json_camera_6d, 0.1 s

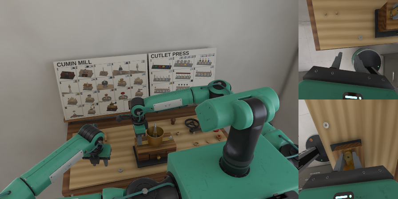R -52 208 1161, 0 84 55, -22 -54 82, 27. L -210 273 983, 1 67 74, 100 2 -2, 40. Camera 932, 0 -84 -55
{"right": {"position": [-0.052, 0.208, 1.161], "rotation": [-0.976, 0.119, -0.180, -0.216, -0.537, 0.816], "gripper": 0.027}, "left": {"position": [-0.210, 0.273, 0.983], "rotation": [0.031, -0.738, 0.674, 1.000, 0.019, -0.025], "gripper": 0.040}}

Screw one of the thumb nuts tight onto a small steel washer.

{"right": {"position": [-0.052, 0.207, 1.161], "rotation": [-0.965, -0.149, 0.216, 0.262, -0.527, 0.809], "gripper": 0.024}, "left": {"position": [-0.211, 0.273, 0.983], "rotation": [0.031, -0.738, 0.675, 1.000, 0.019, -0.025], "gripper": 0.040}}
